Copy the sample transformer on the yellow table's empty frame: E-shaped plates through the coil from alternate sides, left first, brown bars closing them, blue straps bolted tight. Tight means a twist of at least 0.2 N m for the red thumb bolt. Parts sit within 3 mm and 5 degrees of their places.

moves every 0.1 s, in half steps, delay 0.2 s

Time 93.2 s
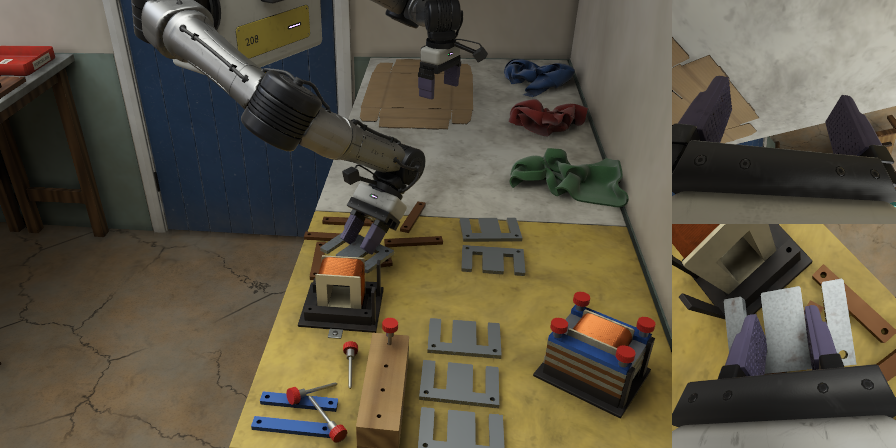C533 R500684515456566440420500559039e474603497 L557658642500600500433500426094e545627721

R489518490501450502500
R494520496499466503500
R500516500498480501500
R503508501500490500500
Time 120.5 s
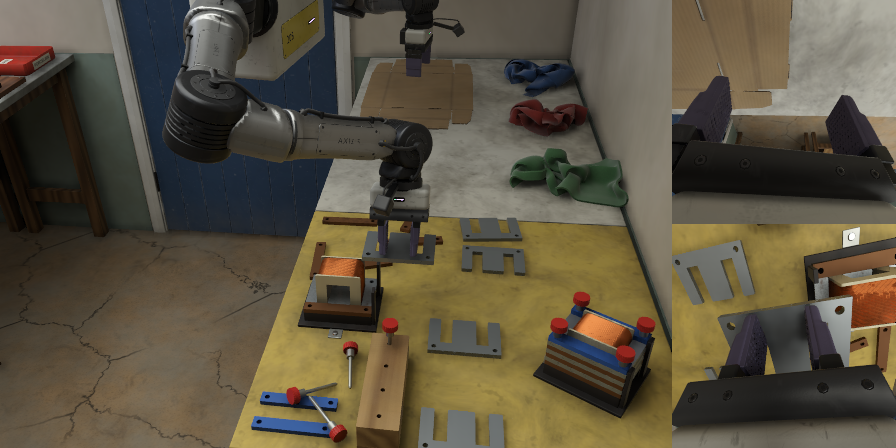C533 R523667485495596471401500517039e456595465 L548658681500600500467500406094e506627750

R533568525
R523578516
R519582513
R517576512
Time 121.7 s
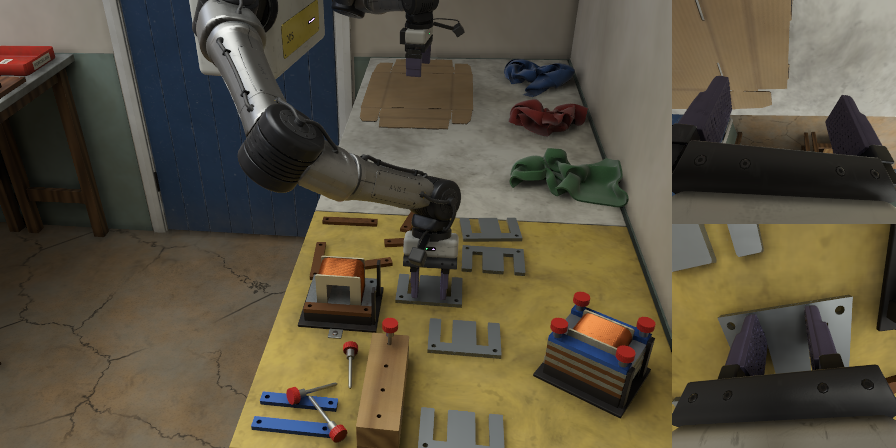C533 R534698493495596471401500517040e475611473 L548658681500600500467500406094e506627750

hold
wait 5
R497500499
hold
hold
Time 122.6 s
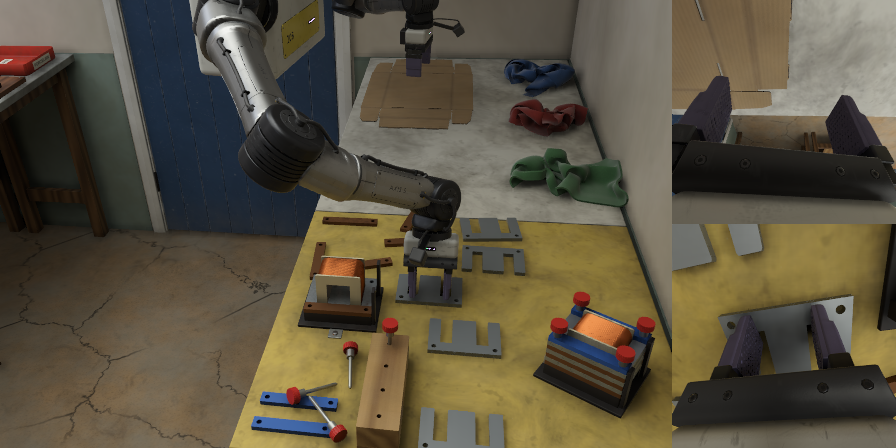C533 R534698493495596471401501517049e475611473 L548658681500600500467500406094e506627750

hold
R500496500
R500488500
R500476500
R499468498
R500468500
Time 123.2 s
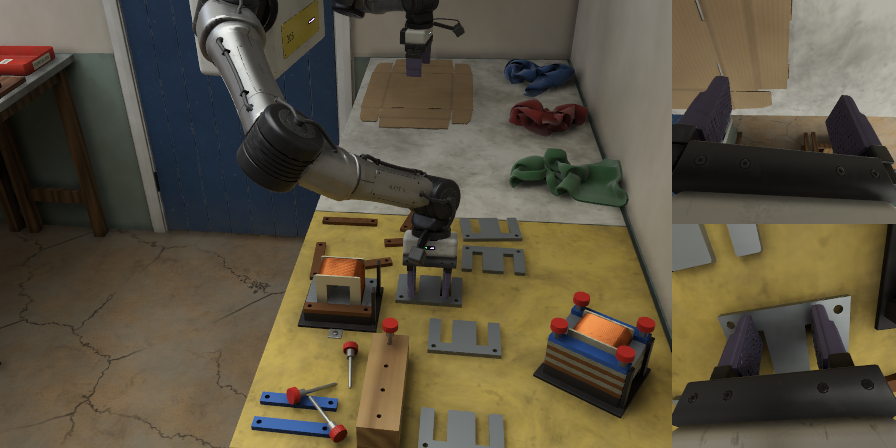C533 R534696493495596471401501517049e475610472 L548658681500600500467500406094e506627750

R500474500e498482495
R501484502503500501500
hold
hold
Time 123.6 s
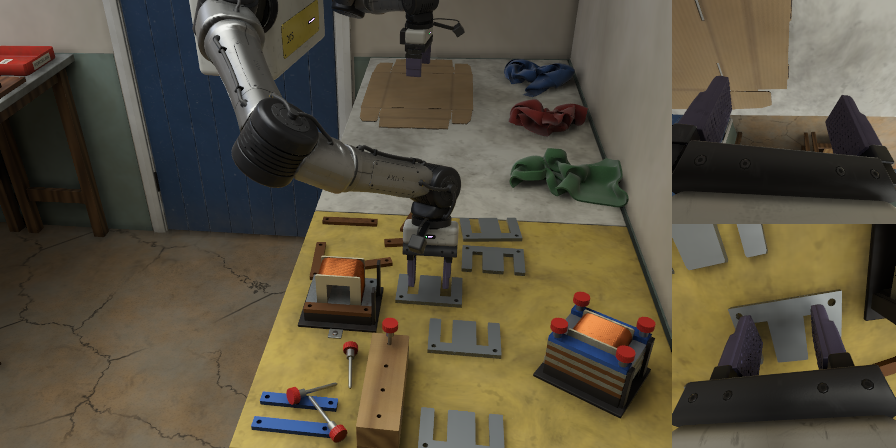C533 R534690493496596471401501517049e474606471 L548658681500600500467500406094e506627750

R500500500
hold
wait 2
R499504498
R499510498
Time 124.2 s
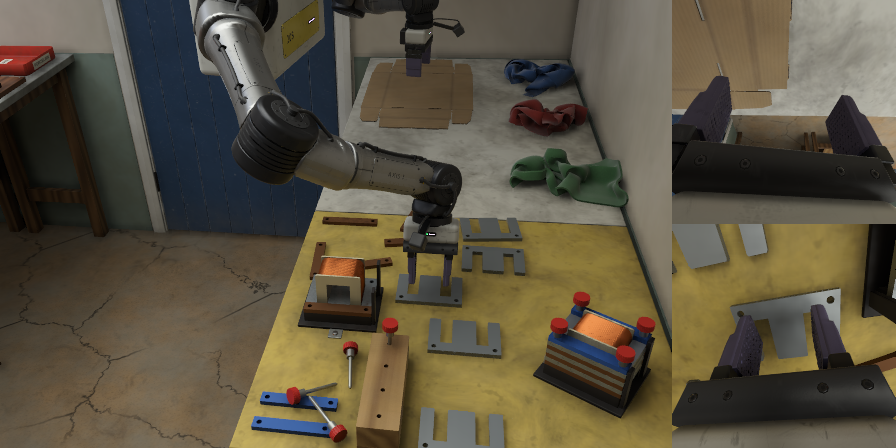C533 R534690493495596472401500517049e474606471 L548658681500600500467500406094e506627750

R500518500
R500526500
R500528500
R499526498
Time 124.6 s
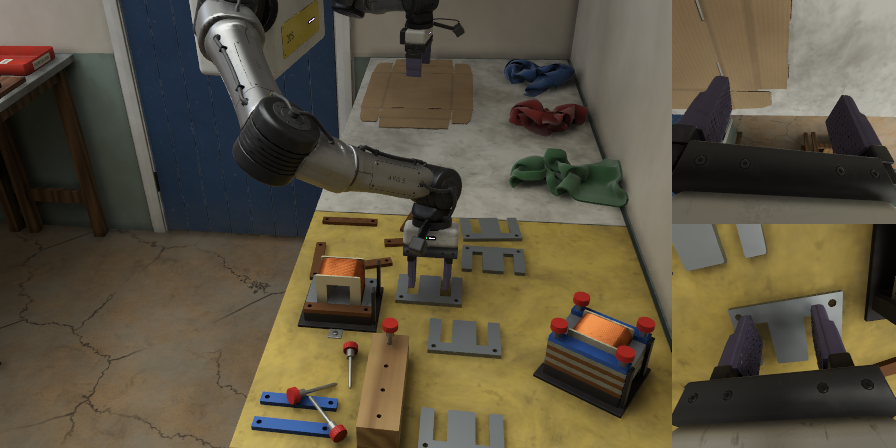C533 R534693492495596472401500517049e474608472 L548658681500600500467500406094e506627750

R500518500
R502512499
hold
R500502500
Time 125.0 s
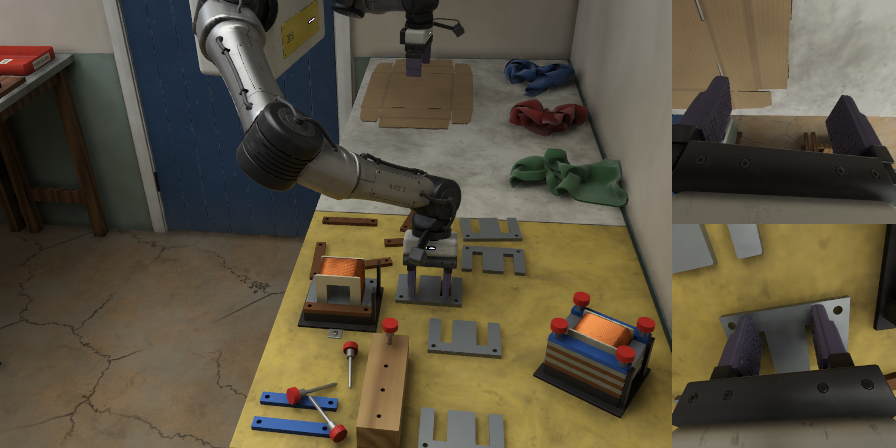C533 R534697492495596472401500517049e475610473 L548658681500600500467500406094e506627750

hold
R498500501500500500460
R500500500500500500460
R500500500500500500460
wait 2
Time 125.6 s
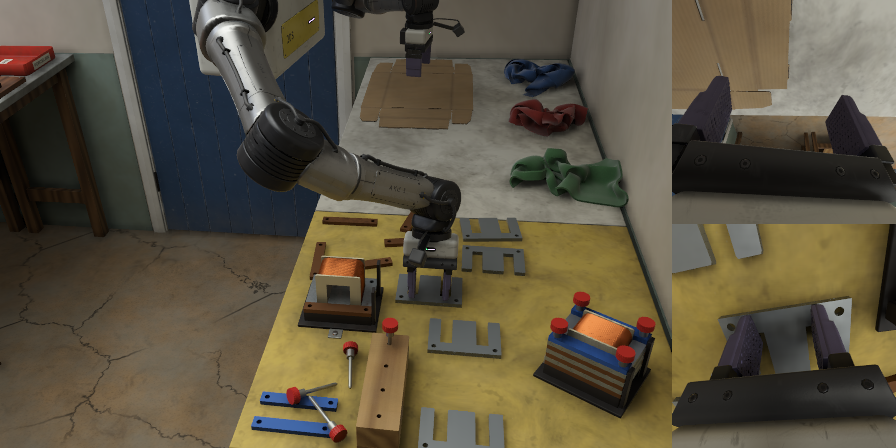C533 R534698492495596472401500517049e475610473 L548658681500600500467500406094e506627750

R500500500500500500460
hold
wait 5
R500492500
R499482498
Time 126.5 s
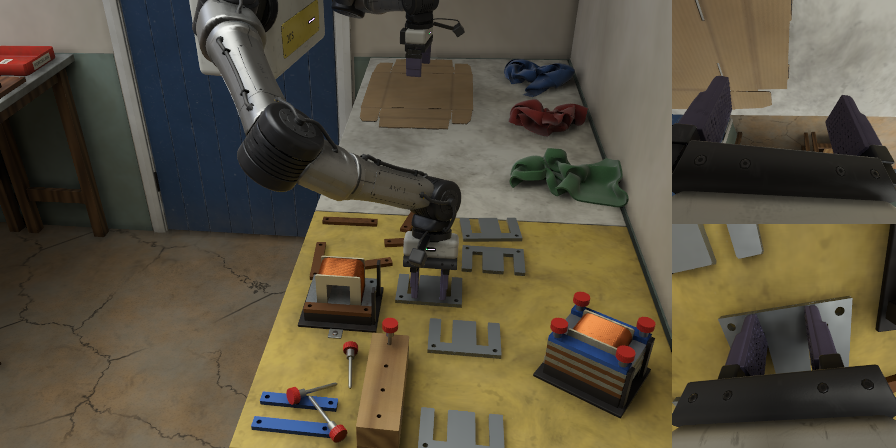C533 R534698492495596472401500517039e475610473 L548658681500600500467500406094e506627750

R497464497
R495446494
R489428490
R486416489
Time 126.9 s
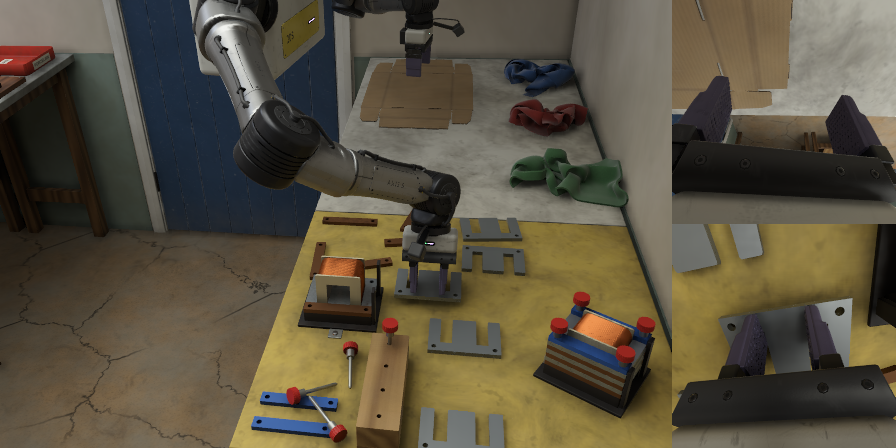C533 R533691492495596472401500517039e473607471 L548658681500600500467500406094e506627750

R483410488
R483410486e464454483
R479412483e460454485
R472420477
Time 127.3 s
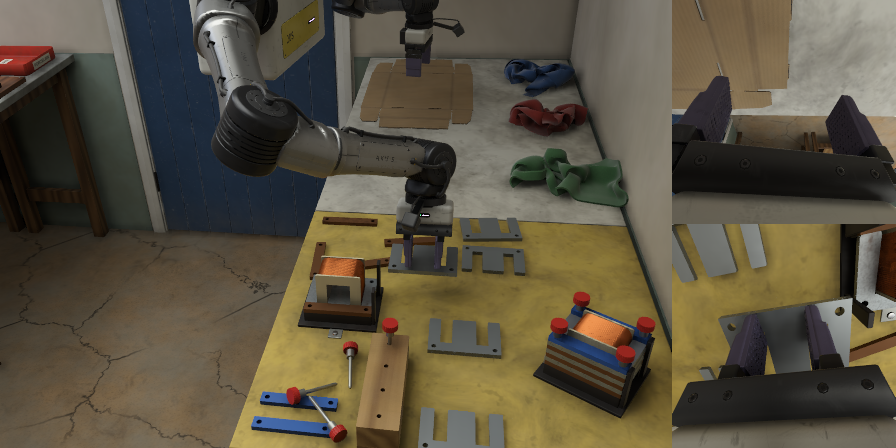C533 R530674490495596472401500517039e465599467 L548658681500600500467500406094e506627750

R457438467
R441456457
R422476443
R411490435
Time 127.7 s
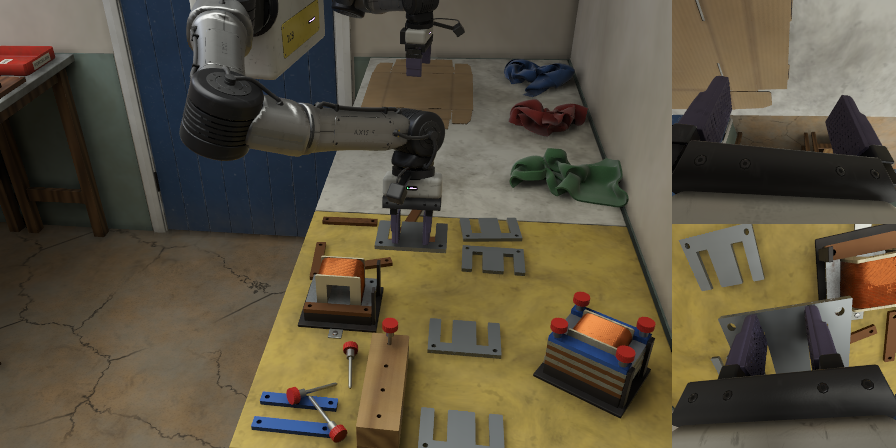C533 R521661483495596472401500517039e452592465 L548658681500600500467500406094e506627750

R405498431
R406500433
R411504435
R421512441
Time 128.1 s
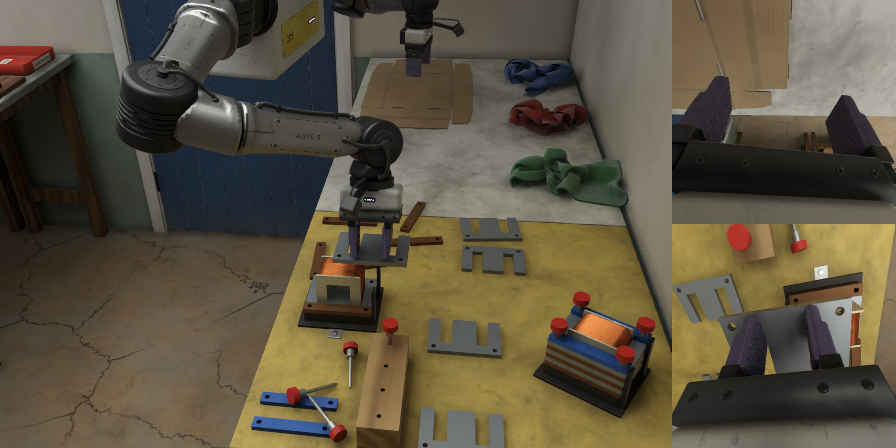C533 R502660470495596472401500517039e429588466 L548658681500600500467500406094e506627750

R438530456
R458550471
R480572485
R496582495
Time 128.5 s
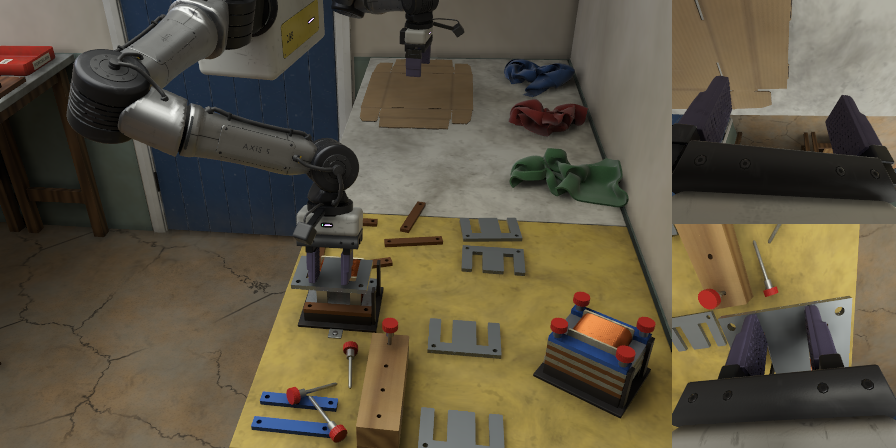C533 R489666460495596472401500517039e418586469 L548658681500600500467500406094e506627750

R500582500
R501570502
R500548500
R500528500500498500500
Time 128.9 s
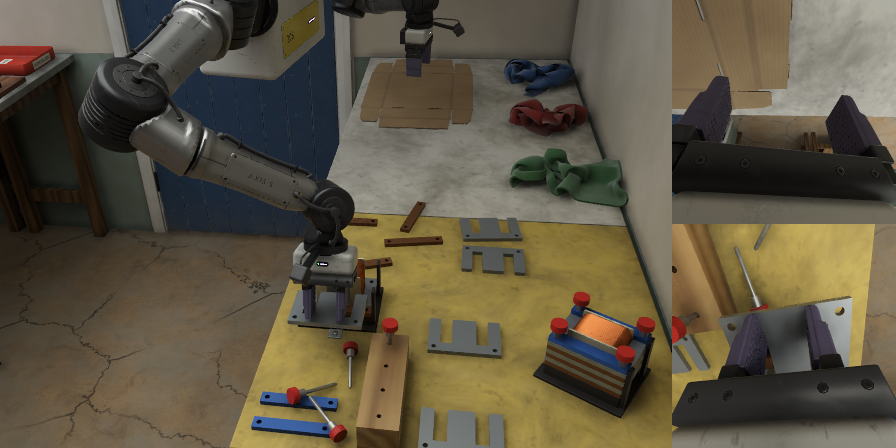C533 R488683459495596472401500517039e425590467 L548658681500600500467500406094e506627750

R500512500
hold
hold
hold
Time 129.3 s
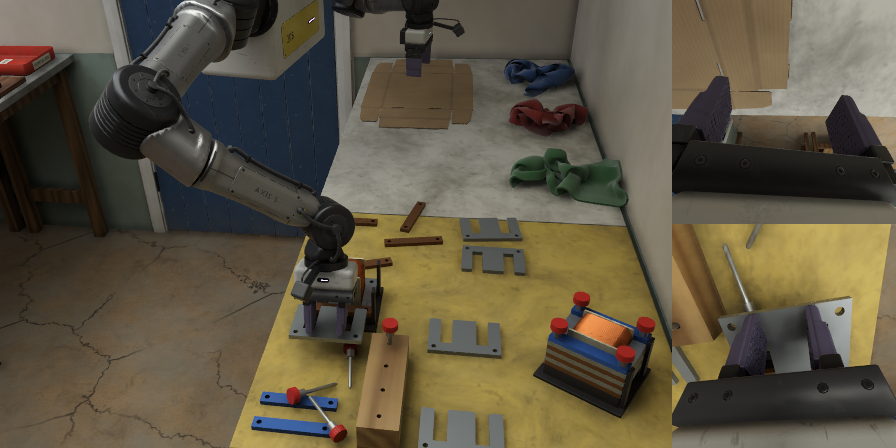C533 R488688459495596472401500516039e427592467 L548658681500600500467500406094e506627750

hold
hold
R502496499
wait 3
R501498502
R502500505
R506502513
R507502516
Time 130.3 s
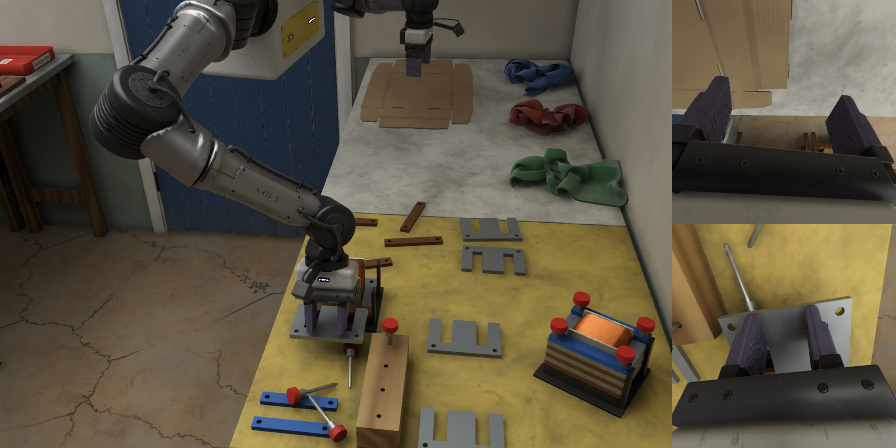C533 R489687460495596472401500516039e427592467 L548658681500600500467500406094e506627750

R508500518
R508500518
R508498518
R506498519500500500500
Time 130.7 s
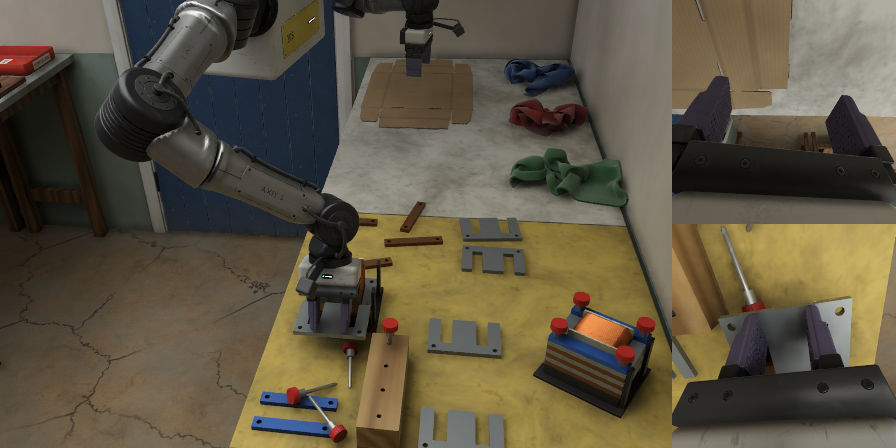C533 R490688463495596471401500516039e429593466 L548658681500600500467500406094e506627750

R505498520
R505498520
R505500520
R505500520
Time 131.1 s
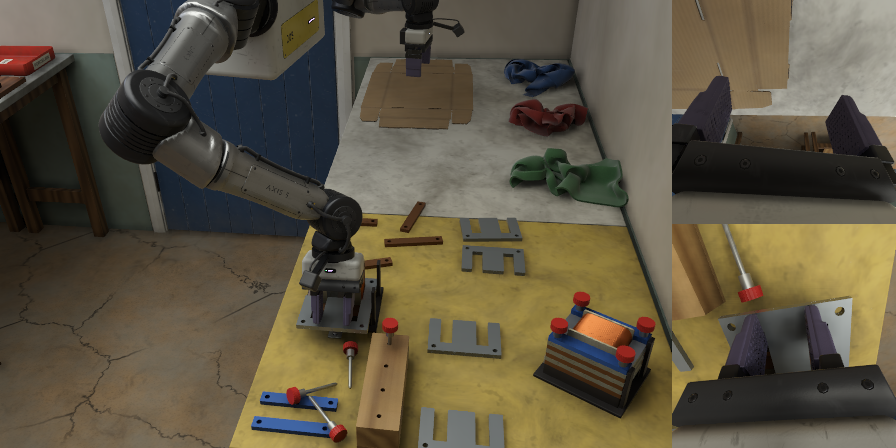C533 R491688467495596471401500516039e430594466 L548658681500600500467500406094e506627750

R504500518e512496497
R503500516e513498499
R504500509
R502500505
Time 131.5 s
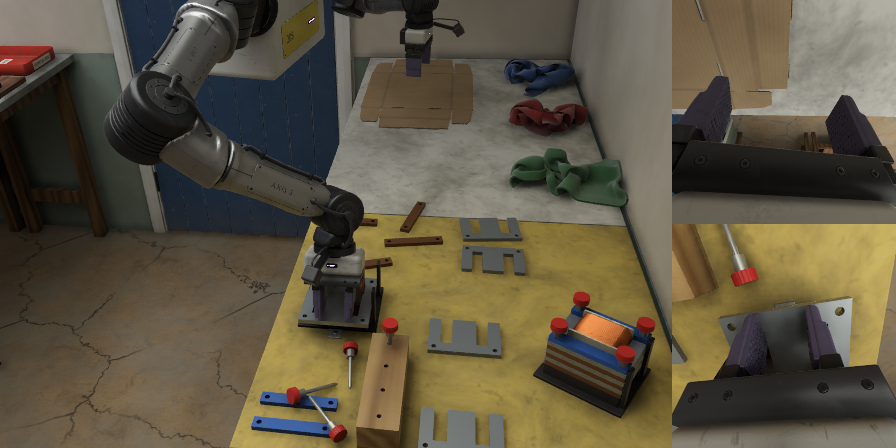C533 R492689471495596471401500516039e433594466 L548658681500600500467500406094e506627750

hold
R502500499500500500511
hold
hold
hold
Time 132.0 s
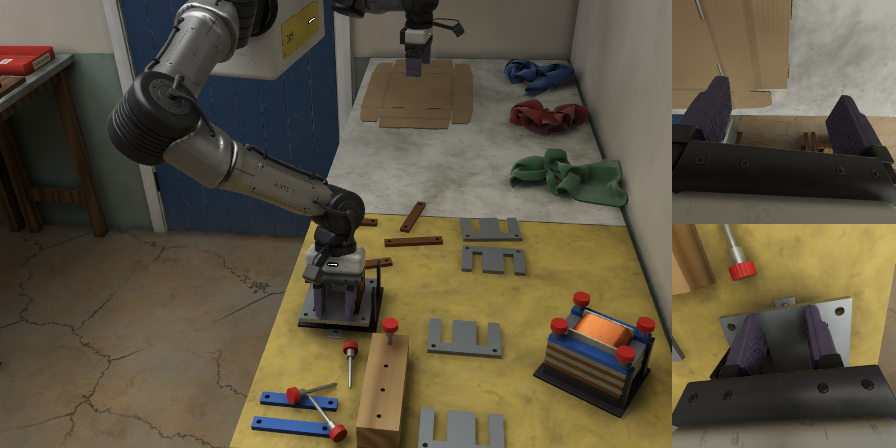C533 R492689472495596471401500516039e433594466 L548658681500600500467500406094e506627750

R500500500
hold
hold
hold
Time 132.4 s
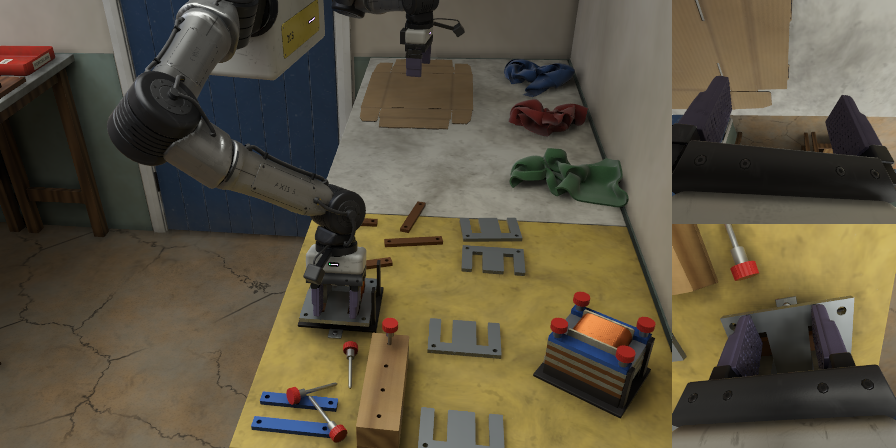C533 R492689472495596471401500516050e433594466 L548658681500600500467500406094e506627750

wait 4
R498500501
hold
hold
hold
R500492500
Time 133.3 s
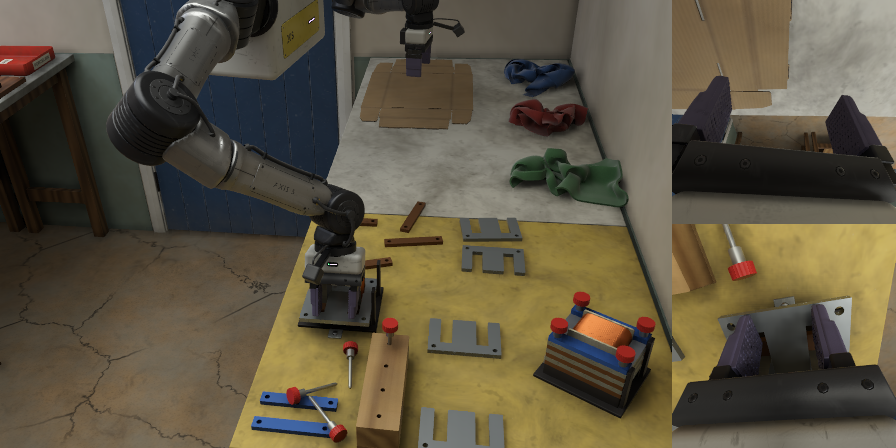C533 R492689472495596471401500516050e433594466 L548658681500600500467500406094e506627750

R501486497502500499500
R500486489508500499500
R497492479516500497500
R493500466527500497500
R492506458533500496500
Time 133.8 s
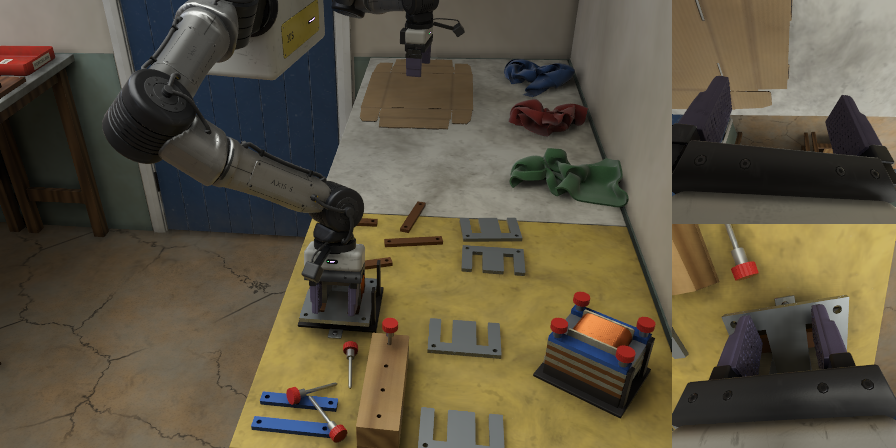C533 R491687471496597475401500516050e430592466 L548658681500600500467500406094e506627750

R494512459531500495500
R497518469524500494500
R499520487514500496500
R500516500
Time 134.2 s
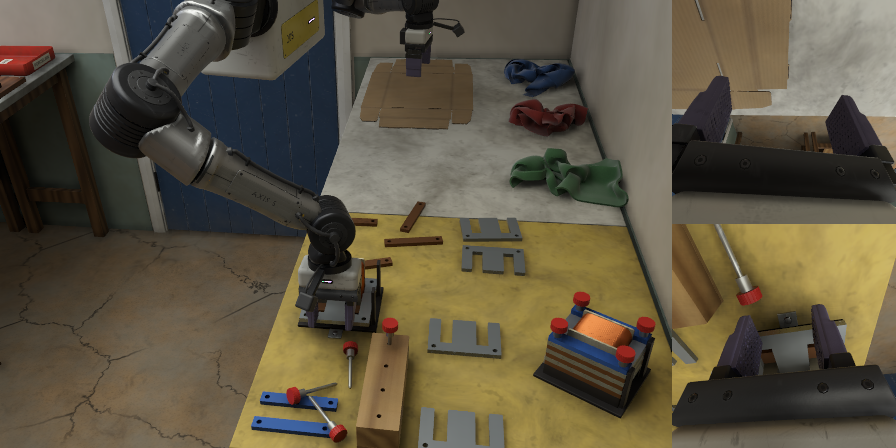C533 R490689463499600496401500516050e427591467 L548658681500600500467500406094e506627750

R502508510
R504502518500500500500
R504500524
R503500527
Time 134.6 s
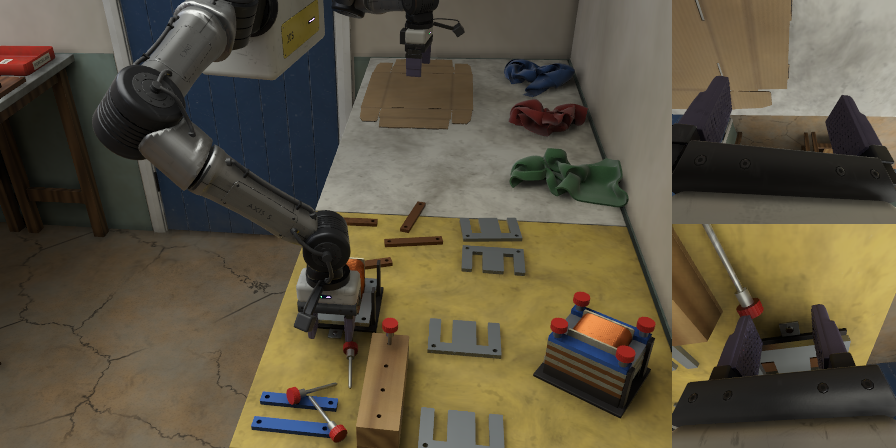C533 R490691463500600500401500516050e428592466 L548658681500600500467500406094e506627750

R504500529
R504500529
R504500524
R502500519
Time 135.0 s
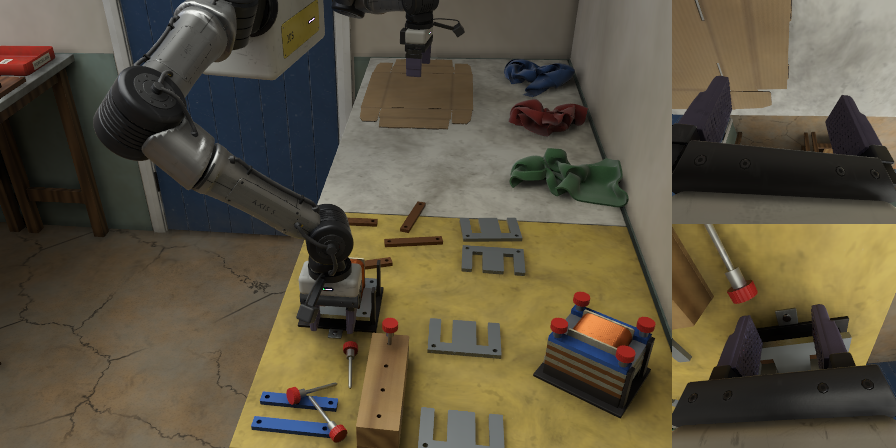C533 R491691468500600500401500516050e429592466 L548658681500600500467500406094e506627750

R501500513
hold
hold
hold
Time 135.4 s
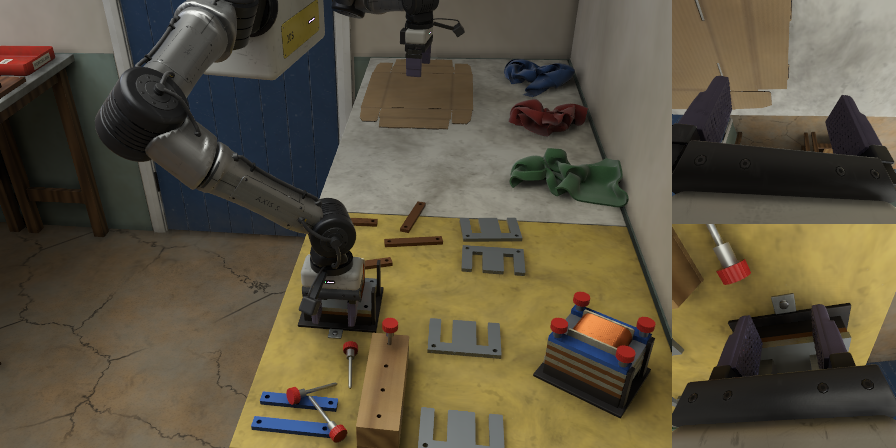C533 R492691472500600500401500516050e429593466 L548658681500600500467500406094e506627750

R501498497
R499492492
R498478486500502500500
R497464484500504500490
R498452490500510500500
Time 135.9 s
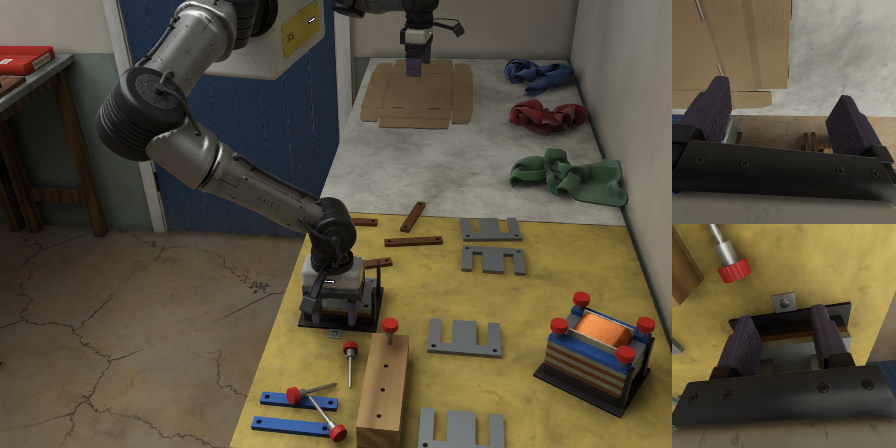C533 R492690471500600500401500516050e428592467 L548658681500600500467500406094e506627750

R499442498500518500500
R504438509502528499500
R508440523502534499500
R516452545502540499500
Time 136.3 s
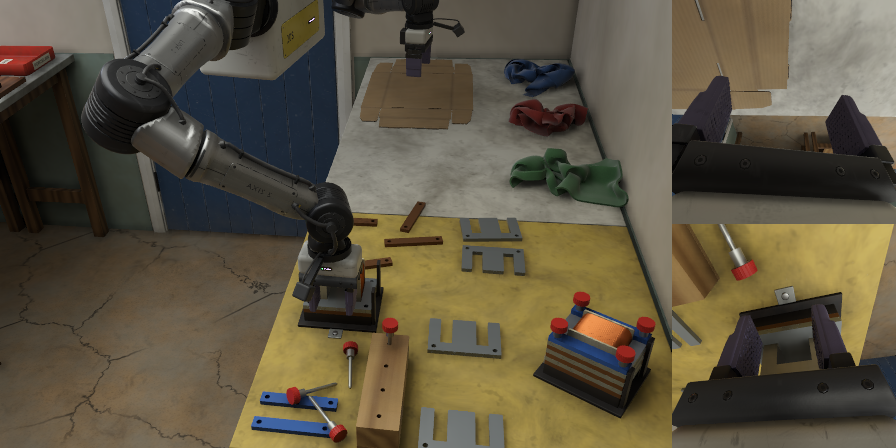C533 R491680469500600500403500526044e422588468 L548658681500600500467500406094e506627750

R523468566503544501500
R532486586503544501500
R536496598502546499500
R537502602502546499500
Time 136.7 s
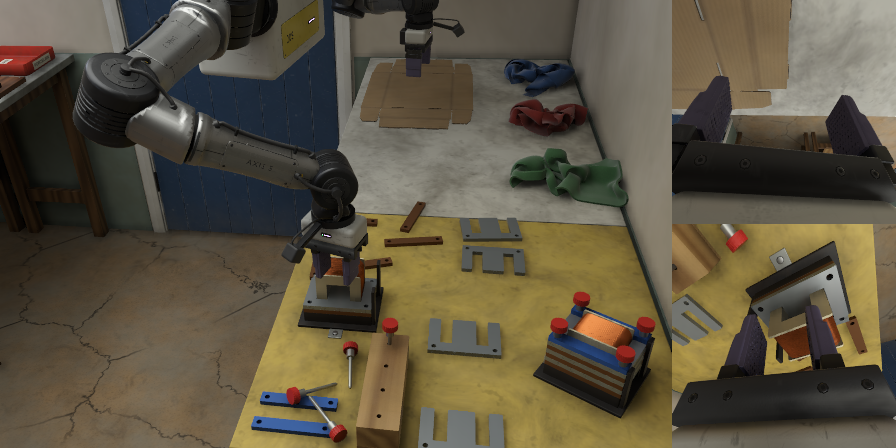C533 R495671480501600501415500553040e424588467 L548658681500600500467500406094e506627750

R535508603502546499500e574518489
R536518598500546500500
R537526595500548500500
R532540595502548499500
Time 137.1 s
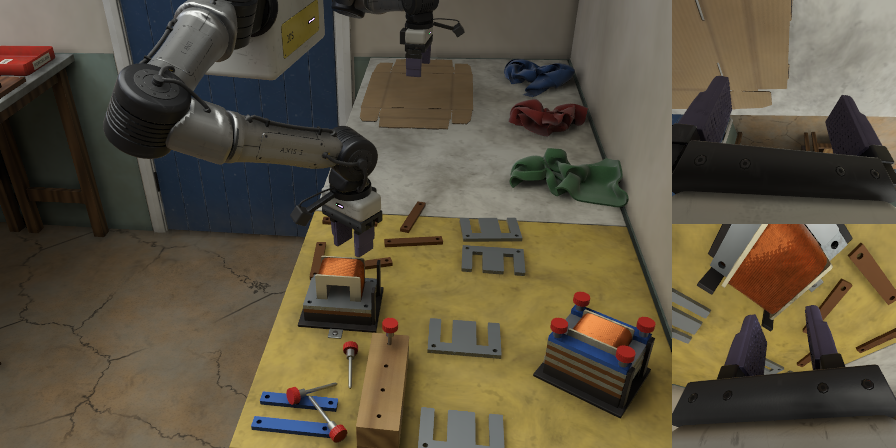C533 R502672501502600501436500577040e438593465 L548658681500600500467500406094e506627750

R531548593501546497500
R532552591501546497500
R533550588502546499500
R528546582502542499500
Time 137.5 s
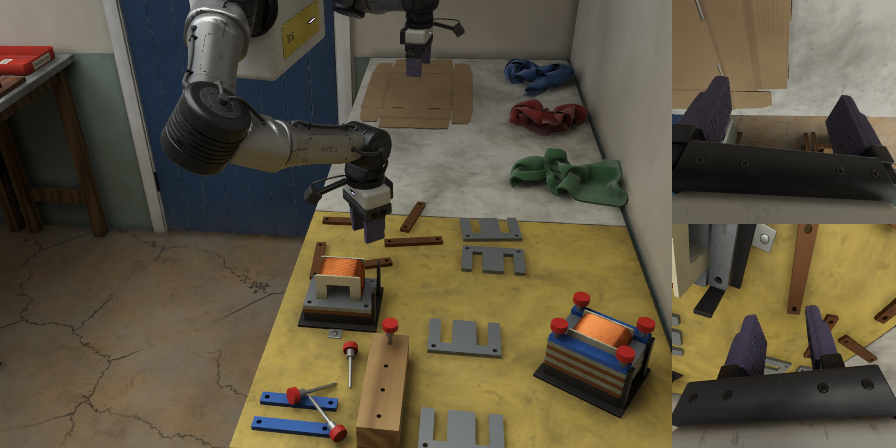C533 R509680520503600500465501594040e458603467 L548658681500600500467500406094e506627750

R523540571502536499500
R515528548502526499500
R511516530500516500500e529520515
R505506511499508498500e518506510
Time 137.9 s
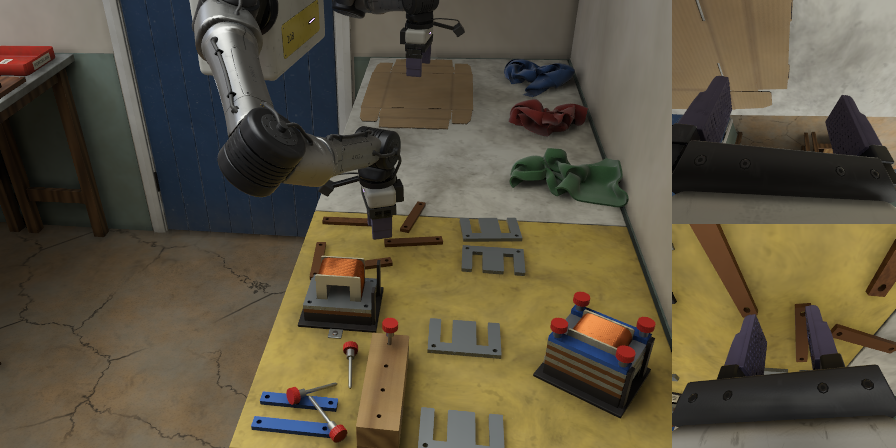C533 R515689536503600500492500600040e471614473 L548658681500600500467500406094e506627750

R502502504
hold
hold
R502506499
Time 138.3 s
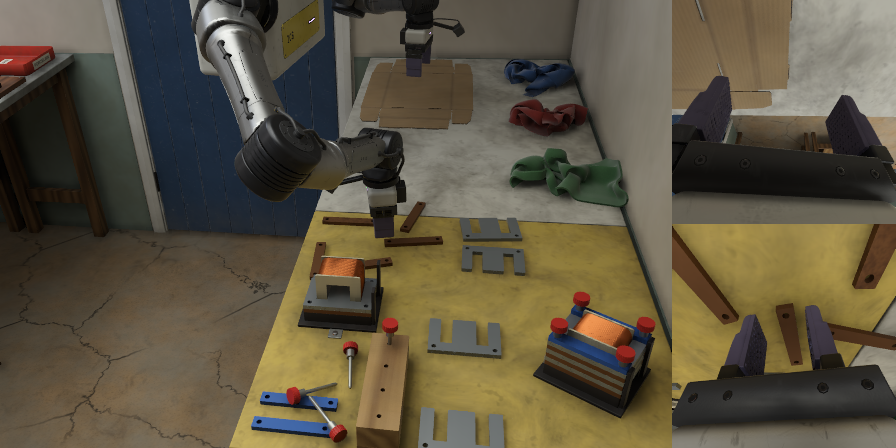C533 R516691538504600500498500600040e474615474 L548658681500600500467500406094e506627750

R502512499
R500522500
R500528500
R500528500
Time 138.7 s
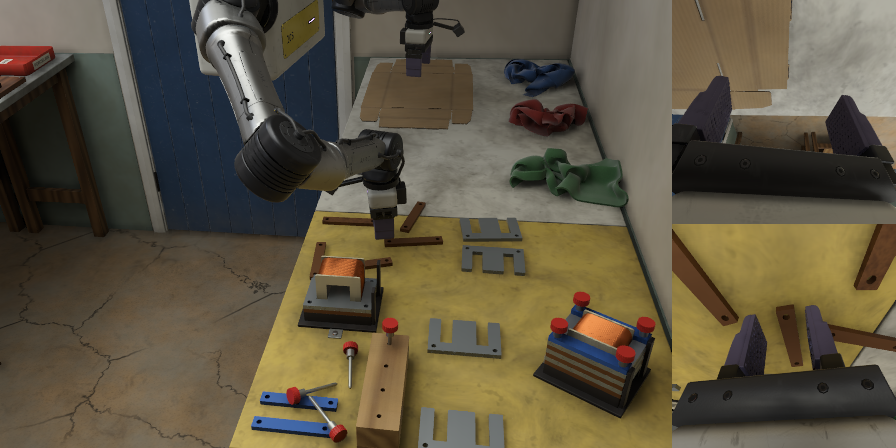C533 R516692538504600500497500600040e474616474 L548658681500600500467500406094e506627750

R500524500
R500518500
R500512500
hold
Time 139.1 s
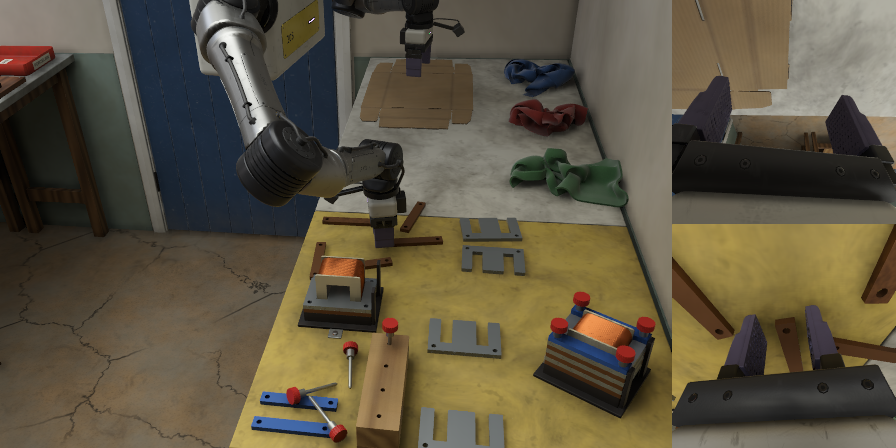C533 R516698538504600500497500600040e474619475 L548658681500600500467500406094e506627750

hold
R500500500500500500460
hold
hold
hold
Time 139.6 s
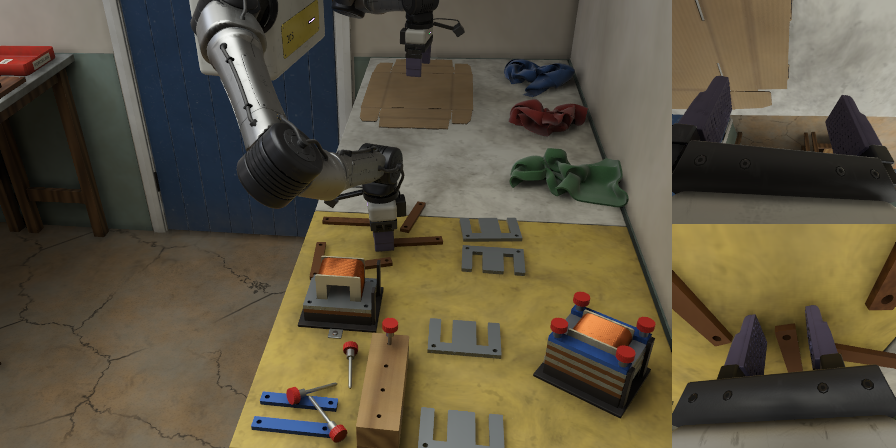C533 R516699538504600500497500600040e474619476 L548658681500600500467500406094e506627750

hold
hold
hold
hold
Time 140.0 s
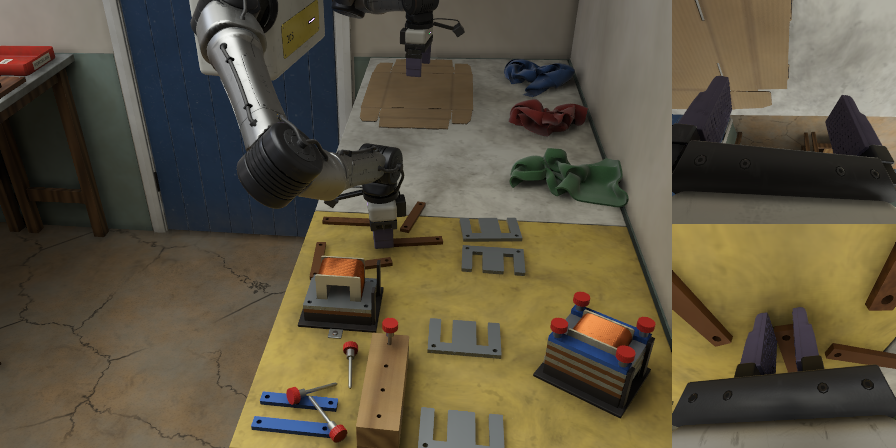C533 R516699538504600500497500600020e474619476 L548658681500600500467500406094e506627750

R500494500
R496488500
R483478497500502500500
R466470493500504500500
R441466487500506500500
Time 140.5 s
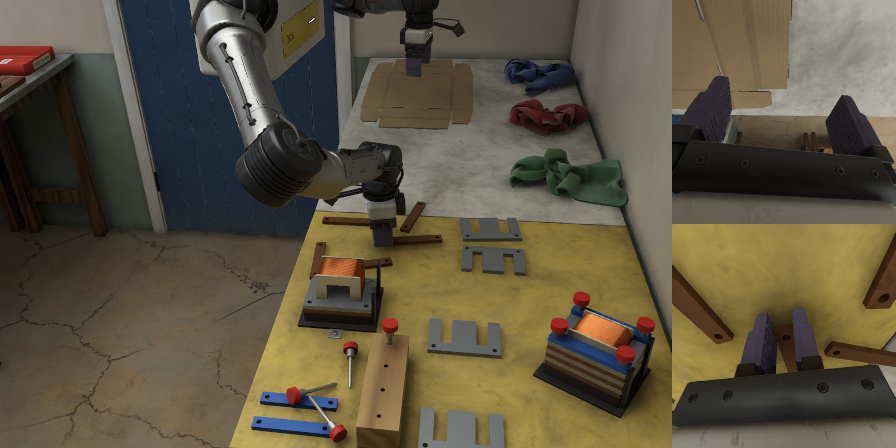C533 R515697538504600500498500600019e473618475 L548658681500600500467500406094e506627750

R422466483501508502500
R408468476501510502500
R407470465499510503500
R414478451499510503500
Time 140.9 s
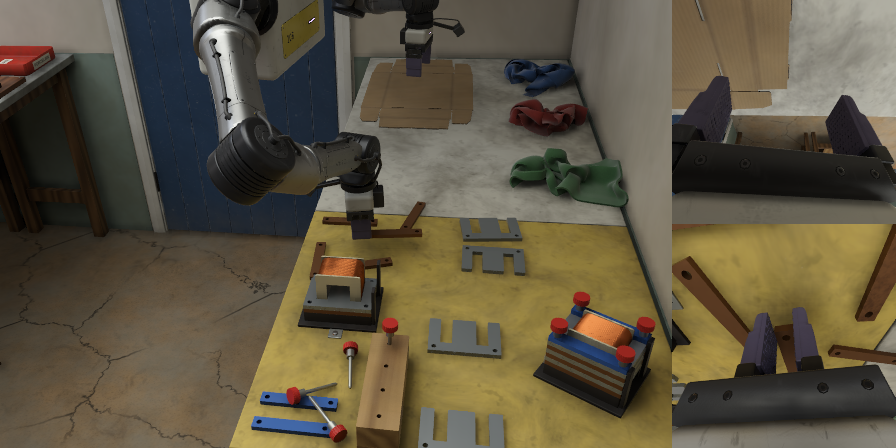C533 R500690535503600500503500600019e459613470 L548658681500600500467500406094e506627750

R425488437501510502500
R440496422501510502500
R456498412501510502500
R473498411498510501500
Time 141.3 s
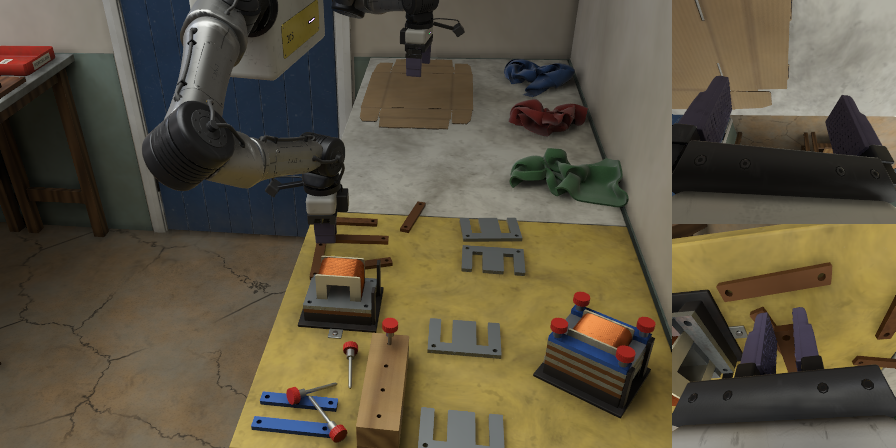C533 R484687522501600500510500599019e438602467 L548658681500600500467500406094e506627750

R484498422498508501500
R492498444500506500500
R497500464
R499500483
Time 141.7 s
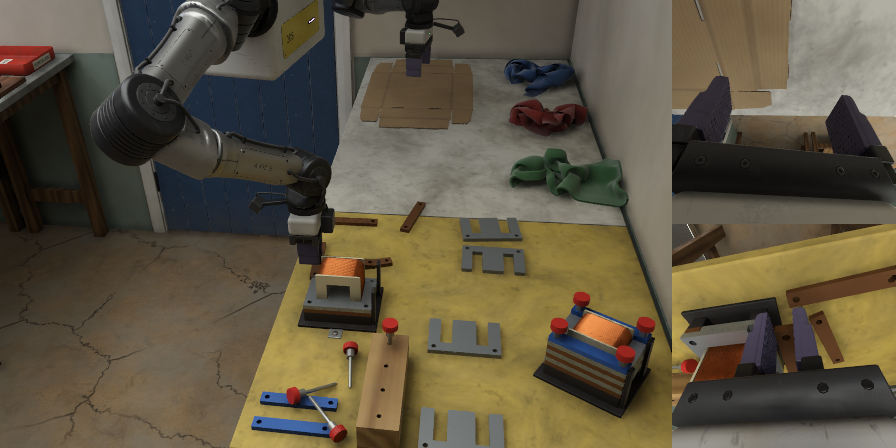C533 R480686507500600500516500599019e426594467 L548658681500600500467500406094e506627750

hold
hold
R501502497
R502506495
R502510490
